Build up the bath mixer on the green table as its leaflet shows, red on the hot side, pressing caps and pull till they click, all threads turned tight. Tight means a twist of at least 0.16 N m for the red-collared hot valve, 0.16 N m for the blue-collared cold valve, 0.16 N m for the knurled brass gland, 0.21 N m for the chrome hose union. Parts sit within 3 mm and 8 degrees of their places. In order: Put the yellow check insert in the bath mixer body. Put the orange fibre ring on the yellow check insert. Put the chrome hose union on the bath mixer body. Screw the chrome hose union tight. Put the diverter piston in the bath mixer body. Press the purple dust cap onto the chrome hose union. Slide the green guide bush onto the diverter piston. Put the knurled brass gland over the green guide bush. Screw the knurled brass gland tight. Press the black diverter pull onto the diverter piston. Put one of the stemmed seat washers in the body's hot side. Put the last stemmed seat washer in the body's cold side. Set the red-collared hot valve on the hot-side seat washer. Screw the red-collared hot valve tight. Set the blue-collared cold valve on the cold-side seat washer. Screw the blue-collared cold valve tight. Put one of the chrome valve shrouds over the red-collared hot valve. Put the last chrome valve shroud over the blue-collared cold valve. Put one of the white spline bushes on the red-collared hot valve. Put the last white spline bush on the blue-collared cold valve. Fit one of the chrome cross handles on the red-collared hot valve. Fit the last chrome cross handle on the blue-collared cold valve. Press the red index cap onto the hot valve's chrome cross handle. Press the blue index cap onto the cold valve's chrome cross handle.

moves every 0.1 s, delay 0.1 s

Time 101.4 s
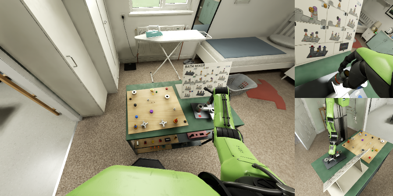C553 R627660362500600500579500562005t501533624i527562625m507545575r490540567e583610276

Rt519515495i493486494
hold
Ri496484495
Rt513496501i495504500
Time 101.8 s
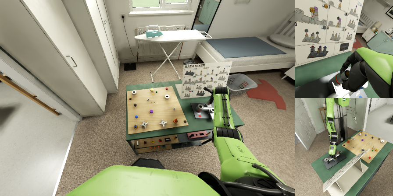C553 R627661362500600500578500562010t503530623i520565625m507545576r490540567e583610276

Rt513494501i496507500
Rt509495501i499506500
Rt496498500i506503500
Rt488502500i513498500
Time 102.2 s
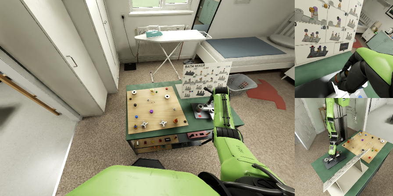C553 R627660362500600500579500562018t515525624i516571625m507545576r490540567e583610276

Rt484507500i516493500
Rt487509500i512491500
Rt496511500i503490499
Rt507515499i494486497
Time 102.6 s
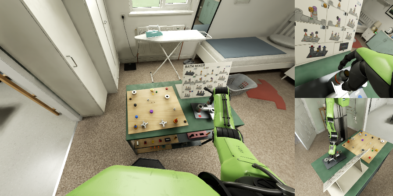C553 R627660361500600500579500562012t499529624i532567626m507545576r490540567e583610276

Rt513517498i490483495
Rt516511499i493487496
Ri493488496
Rt515511498
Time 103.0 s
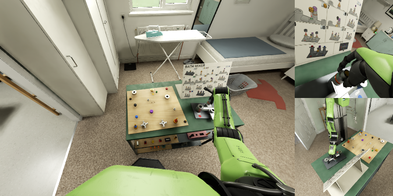C553 R627660361500600500579500561003t500534625i530561625m507545576r490540567e583610276

Rt515512497i493488495
Rt515513497i493487495
Rt516513496i493487494
Rt516514496i493487494
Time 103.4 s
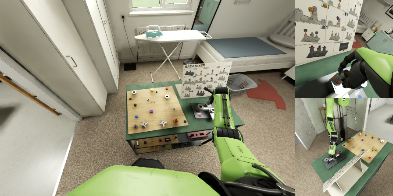C553 R627660362500600500579500562006t502533624i528562625m507545576r490540567e583610276

hold
Rt516515496i495486495
Rt506497501i498503501
Rt505494501i500506500
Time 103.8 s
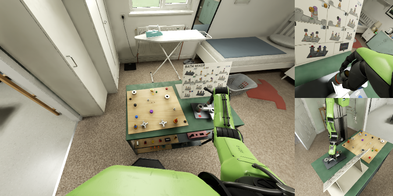C553 R627661362500600500579500562008t502532623i524564625m507545576r490540567e583610276

Rt504494501i501506500
Rt499498500i503503500
Rt494501500i506499500
Rt492505500i509496500
